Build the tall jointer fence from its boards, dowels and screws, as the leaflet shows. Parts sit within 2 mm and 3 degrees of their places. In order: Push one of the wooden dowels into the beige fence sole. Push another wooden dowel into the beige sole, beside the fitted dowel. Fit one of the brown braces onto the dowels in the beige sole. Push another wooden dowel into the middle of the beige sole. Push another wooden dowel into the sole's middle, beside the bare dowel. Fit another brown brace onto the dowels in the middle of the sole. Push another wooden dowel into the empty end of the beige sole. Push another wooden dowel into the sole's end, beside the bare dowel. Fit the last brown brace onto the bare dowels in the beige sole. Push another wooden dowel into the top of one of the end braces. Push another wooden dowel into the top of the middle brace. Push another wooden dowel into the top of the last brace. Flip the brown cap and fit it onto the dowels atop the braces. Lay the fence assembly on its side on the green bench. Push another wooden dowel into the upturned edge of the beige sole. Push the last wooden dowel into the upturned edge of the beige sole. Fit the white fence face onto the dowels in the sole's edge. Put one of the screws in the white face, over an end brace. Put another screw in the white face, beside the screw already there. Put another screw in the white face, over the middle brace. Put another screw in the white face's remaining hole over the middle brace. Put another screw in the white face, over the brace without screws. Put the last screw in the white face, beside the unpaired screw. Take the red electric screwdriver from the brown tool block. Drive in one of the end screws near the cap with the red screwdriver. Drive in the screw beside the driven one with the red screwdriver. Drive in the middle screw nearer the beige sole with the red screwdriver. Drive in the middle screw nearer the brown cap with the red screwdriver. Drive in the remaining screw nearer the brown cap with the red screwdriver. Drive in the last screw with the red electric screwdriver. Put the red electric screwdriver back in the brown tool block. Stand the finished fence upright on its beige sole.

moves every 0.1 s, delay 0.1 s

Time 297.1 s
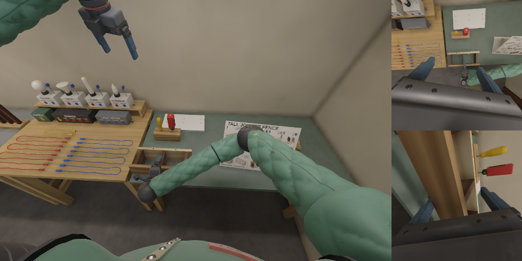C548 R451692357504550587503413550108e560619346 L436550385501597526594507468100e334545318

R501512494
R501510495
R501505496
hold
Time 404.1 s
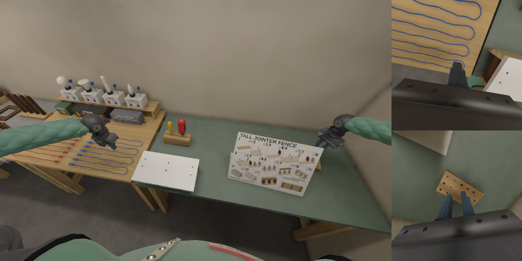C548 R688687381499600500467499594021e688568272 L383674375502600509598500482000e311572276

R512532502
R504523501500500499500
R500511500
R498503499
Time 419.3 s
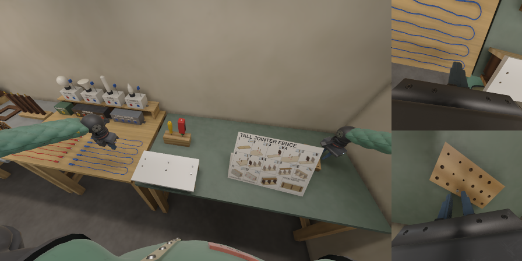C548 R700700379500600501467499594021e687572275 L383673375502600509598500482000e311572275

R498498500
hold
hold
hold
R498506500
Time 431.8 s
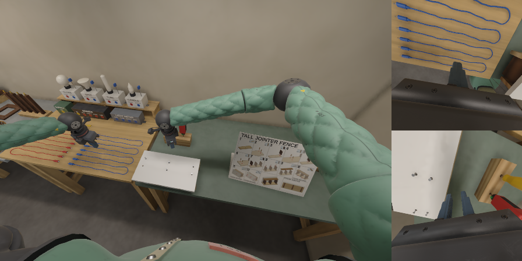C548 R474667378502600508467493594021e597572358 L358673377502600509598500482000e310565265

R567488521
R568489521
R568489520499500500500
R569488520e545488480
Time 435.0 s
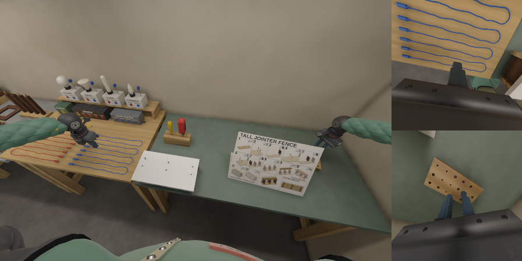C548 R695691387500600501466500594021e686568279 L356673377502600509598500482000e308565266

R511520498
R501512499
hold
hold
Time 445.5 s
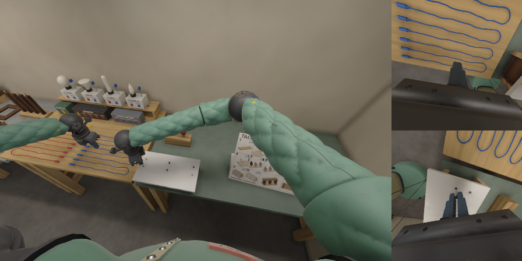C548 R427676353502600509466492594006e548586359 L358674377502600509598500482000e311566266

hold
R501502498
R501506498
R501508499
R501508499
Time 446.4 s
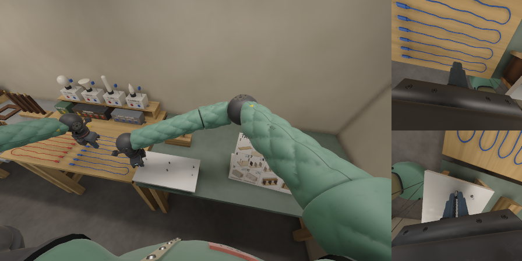C548 R427682353502600509467492594006e548589358 L358674377502600509598500482000e311566266

hold
hold
R501503499
R501507499500500500512
R501505499
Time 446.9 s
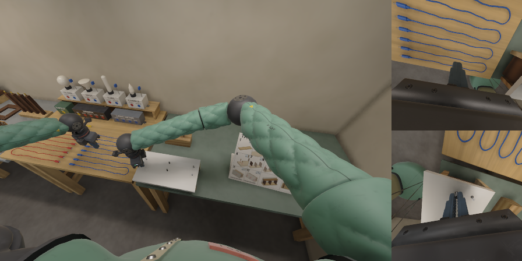C548 R427684353502600509467493594006e547590358 L358674377502600509598500482000e311566266

hold
hold
hold
hold
R501489498
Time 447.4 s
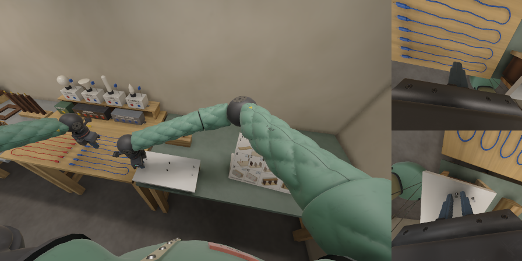C548 R427684353502600509467493594018e547591358 L358674377502600509598500482000e311566266

R501479498501500500500
R501468498503500500500e497481505
R501462499506500500500
R501459500509500500500
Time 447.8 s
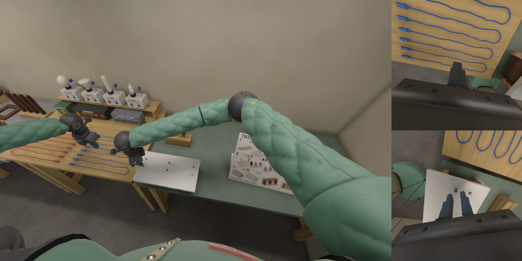C548 R428675353502599512467490594018e548586359 L358674377502600509598500482000e311566266

R501463501510500500500
R501469501509500500500
R501478500506500500500
R501487500
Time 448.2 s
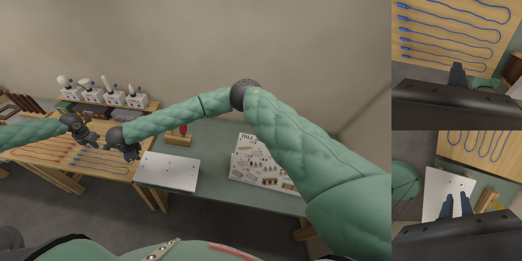C548 R427660354501597525466477591018e547574362 L358674377502600509598500482000e311566266

R501495500501500500500
hold
hold
B499500500
B491502500
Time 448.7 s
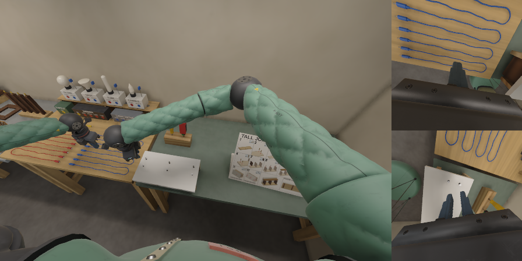C548 R427659354501597526466476591018e547573361 L358674377502600509598500482000e311566266

B477504501
B462506501
B450509500
B445511498
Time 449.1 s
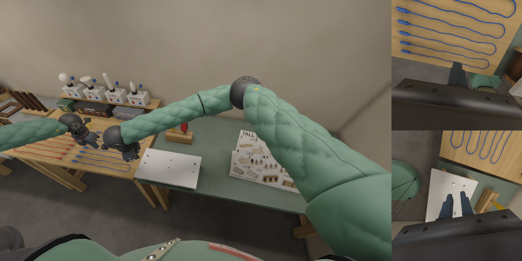C548 R427660351501597525467477591018e547573357 L358675374502600508598499482000e311565261

B447511499
B455508501
B472504502
B489501502
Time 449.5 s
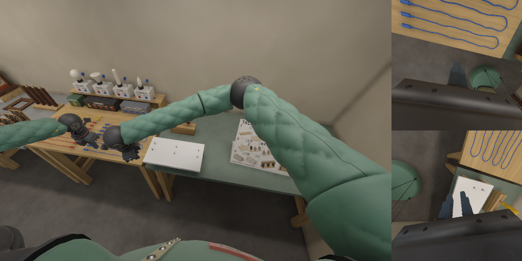C547 R428658355501596527466475591018e548573365 L358673378502600510598500482000e311565269

hold
hold
hold
hold
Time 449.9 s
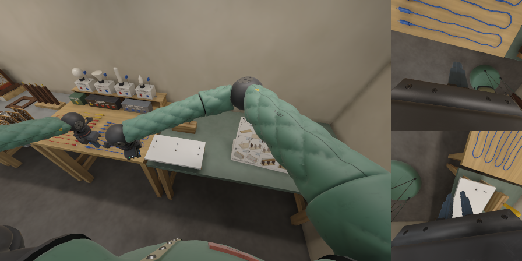C548 R428660356502597525467477591018e548574361 L359675378502600508598500482000e312567267

hold
hold
hold
hold
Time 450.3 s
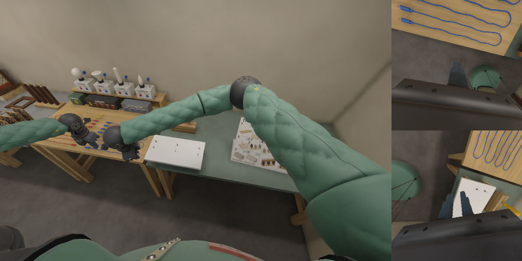C548 R427659354501597526466476591018e547573362 L358674376502600509598500482000e311565266

hold
R503499500 L502499501500500500510
R508495493 L507496501500498500506
R516492487 L514494504500495500506
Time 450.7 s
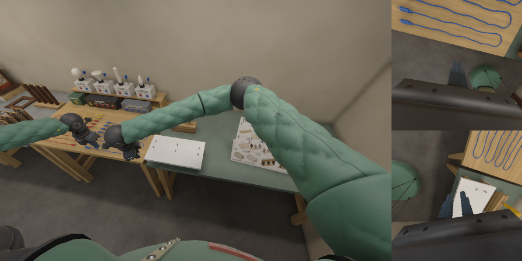C548 R428659354502597525466477591018e548573361 L358674377502600508598500482003e311566266

R526489483 L524492510500492500500
R535487479 L533491517500489500514
R543485475 L544489524499486500500
R549484471e534490502 L552488529499483499510
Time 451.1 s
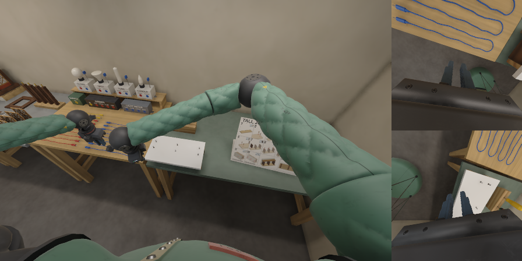C548 R437655349501597526467476591018e556571363 L367672382501600509600499493018e313569272

R553483469e537488501 L557487531499481499500
R554482468e540488500 L558487531499480500510
R552482467 L560486532499480500500
R549483469 L559486531499480499510
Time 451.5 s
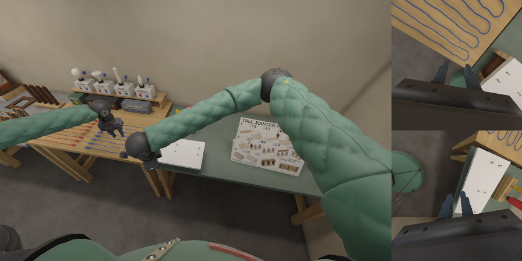C548 R460648334501597526466476591018e576565363 L392667396500600507597499523038e323581294

R543485473 L560485533500479499500e536522553
R535487478 L560486533500479499511e540519554
R525491484 L561486533499480500500e543518553
R517494490 L559487531499480499510e546516551
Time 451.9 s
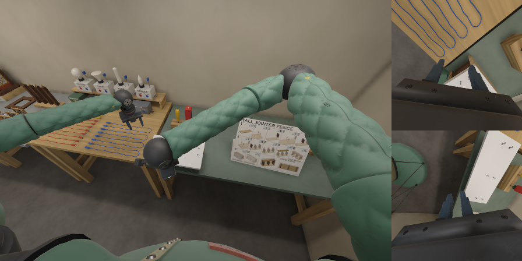C548 R475643325501597526466476591018e586563362 L414662409500600506588498548059e333587310

R508497493 L560486532499480499500
R503498496 L558486532499480499503
L561485532500480500500
L560486531500480500500
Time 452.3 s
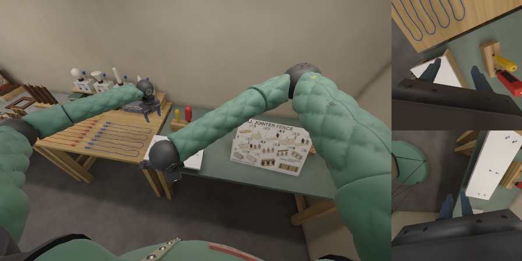C548 R479642322501597526466476591018e588562361 L441657424500600503567498574072e357593333

L560486531500480499500
L559485532499480499500
L561486532499480499500
L559487531500480500500
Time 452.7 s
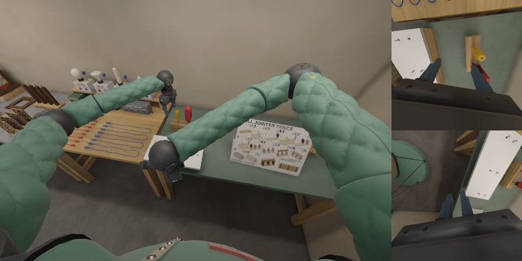C548 R479642322501597526466476591018e588562361 L466652438500600501543499590072e380595349

L552492528500482500500
L543499523500485499500
L526509513500491499500
L512514505
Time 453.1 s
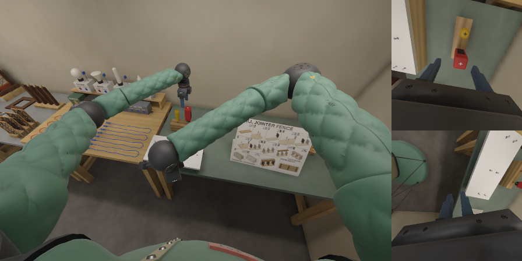C548 R479642322501597526466476591018e587562360 L483650448500600500522500598072e396595356

L502511500
L500503499
hold
hold
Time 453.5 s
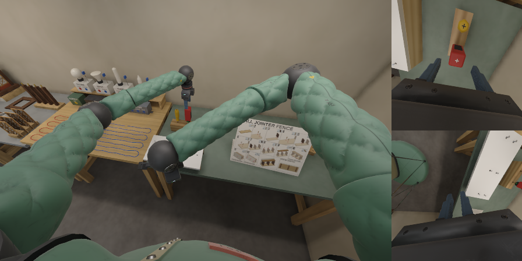C548 R478642322502597526466476591018e587562361 L487654450501600500519500598072e400597356

hold
hold
L501498498
R500499498 L501498497
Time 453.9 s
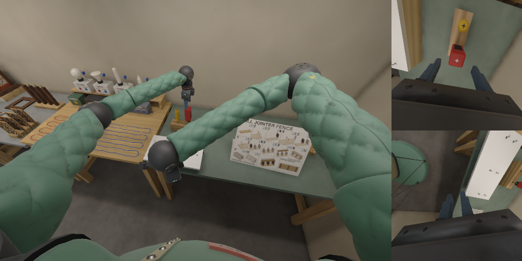C548 R479642322501597526466476591018e587562361 L487654450500600500519500598072e400597356

hold
R500499498
hold
hold
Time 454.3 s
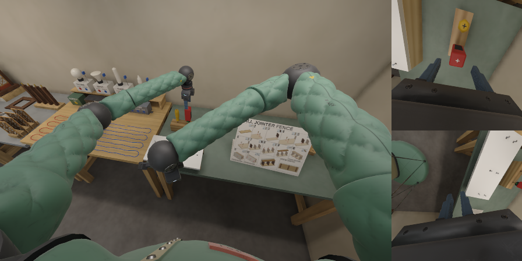C548 R478642322501597526466476591018e587562361 L487654450501600500519500598072e400597356

L500507499500498501500
L499516499500497501500
L499528499500497501500
L500534499
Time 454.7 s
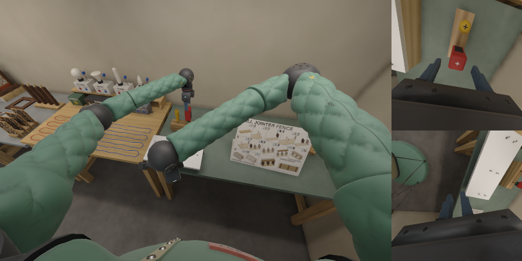C548 R478642322501597526466476591018e586562361 L486659450500600500516500599072e400599356

L500537499
L501533499
L501527498
L502519499
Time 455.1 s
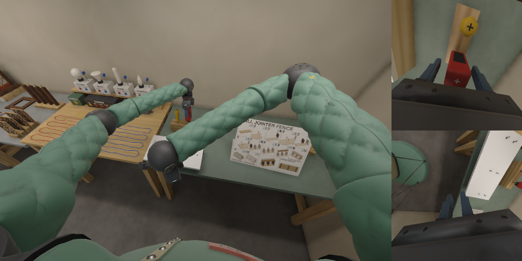C548 R478642322501597526466476591018e587562361 L486675450499600500515500599072e403605354

L501514499
L501510498
L500504499
L500500499
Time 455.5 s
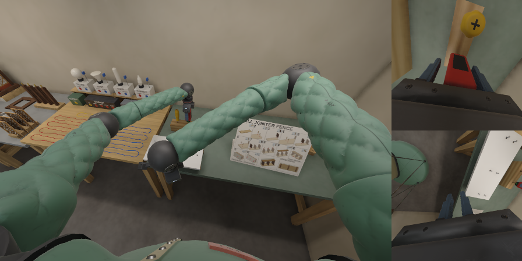C548 R478642322501597526466476591018e586562361 L486681450499600500515500599072e405608354

hold
L501498499500500500460
L501498499500500500460
L501498499500500500460
L501498498500500500460
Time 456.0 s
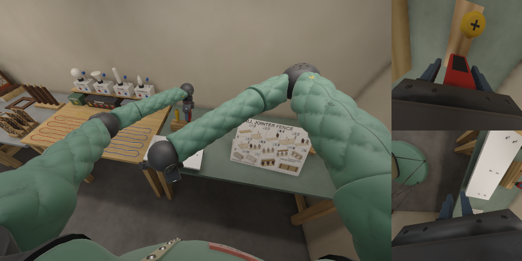C548 R478642322501597526466476591018e586562361 L486681450499600500515500599060e405608354

L501498498501500500460
L501498498501500500490
L501498499500500500490
L501498499500500500490
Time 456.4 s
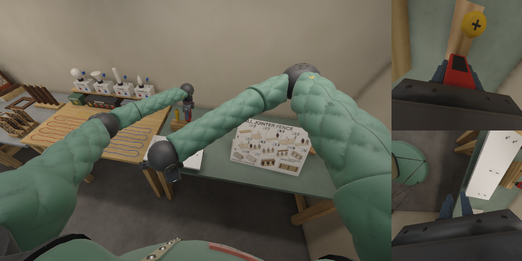C548 R478642322501597526466476591018e586562361 L486681450499600501515500599042e404608353

L501498499
hold
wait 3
L501488499
L501476499
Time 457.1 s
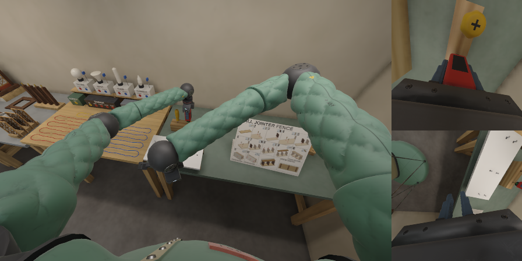C548 R478642322501597526466476591018e586562361 L486681450499600500515500599042e405608353

L501466499
L501462498
L501461498
L500462497500501500500
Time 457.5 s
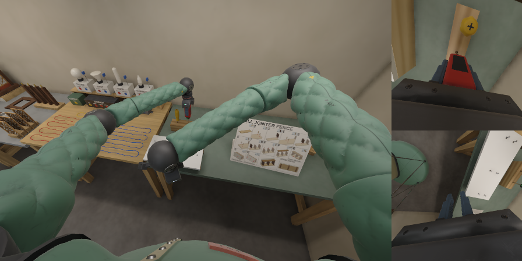C548 R478642322501597526466476591018e586562360 L486670450499600500515500599042e402604354

L493468488500503500500
L484475477500505500500
L473480464501507500500
L465482454502510500500
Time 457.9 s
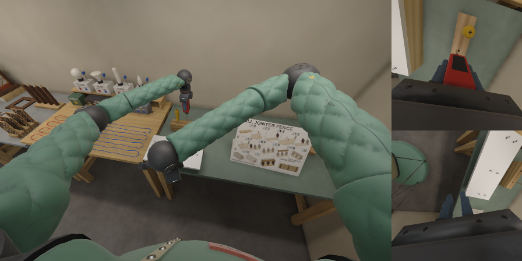C548 R478642322501597526466476591018e586562360 L482657445499600501519499598042e393599353

L461483447502511500500
L459483444501511500500e447493472
L459484444501512501500e449491470
L459483445501512501500e449490466
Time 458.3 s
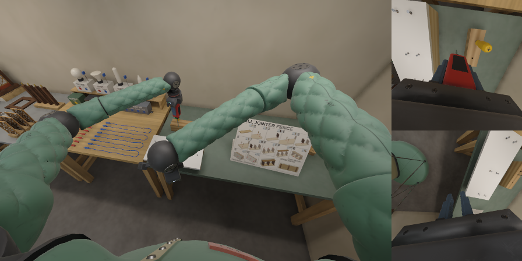C548 R479642322502597526466476591018e587562361 L467651425500600504533496594042e370597342

L461483445501512500500e452489464
L460483445501512500500e452486461
L460484445501512500500e454485458
L460485446501511500500e457484456
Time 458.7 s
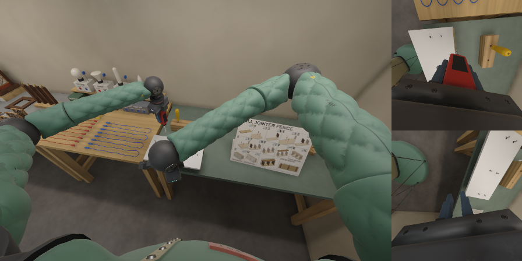C548 R479642322501597526466476591018e588562361 L448643400500600507551493586042e342589321

L464488451501510500500e462484458
L471495461501509500500e472489465
L483507476e485496479
L495515491500502501500
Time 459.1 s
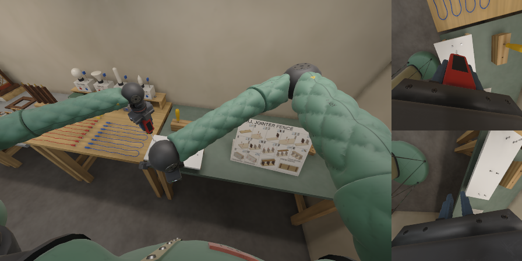C548 R479642322501597526466476591018e589562361 L436640384502600509561492579042e331584308

L501512499
L501503501
L500498499
hold
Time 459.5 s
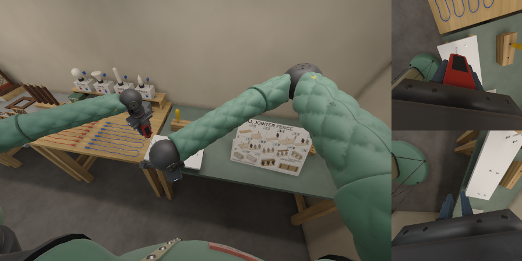C548 R479642323501597526466476591018e588562361 L434645382501600509563492577042e330585305

hold
hold
hold
hold
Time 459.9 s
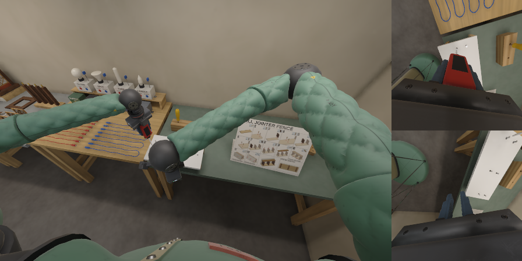C548 R479642322502597526466476591018e589562361 L434645382501600509563492577042e330585305

hold
hold
hold
hold
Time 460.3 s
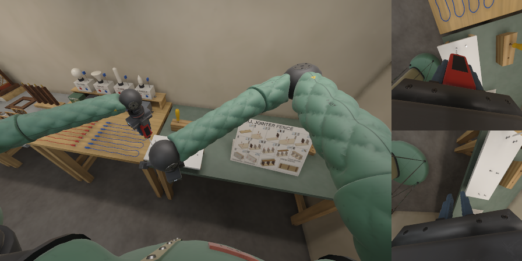C548 R479642323501597526466476591018e589562361 L434645382501600509563492577042e330585305

L490499501
L480500503
L475501504500500499500
L477501504
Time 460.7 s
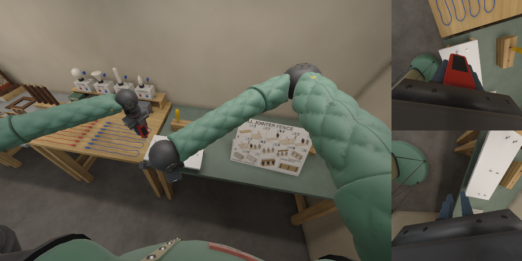C548 R479642322501597526466476591018e588562361 L427646383502600509563492577042e327583301

L485504503
L496506501
L501508500
L501507500
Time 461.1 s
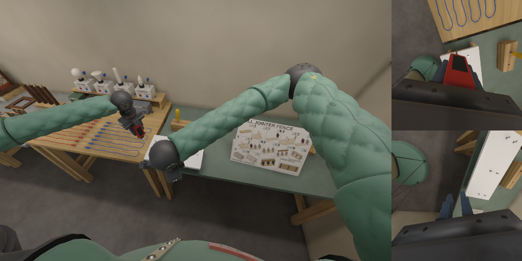C548 R479642323501597526466476591018e589562361 L423649385502600509563492577042e326583299

L501505499
L501502498
L501501498
L501500499
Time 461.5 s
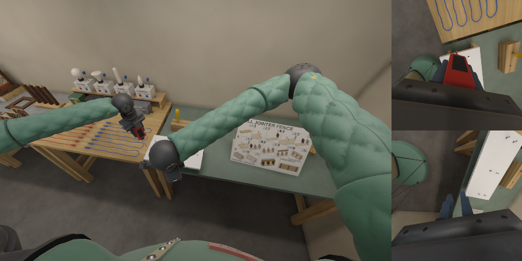C548 R479642323501597526466476591018e589562361 L423652385502600509563492577042e326584299

hold
L502499499
hold
L501498499
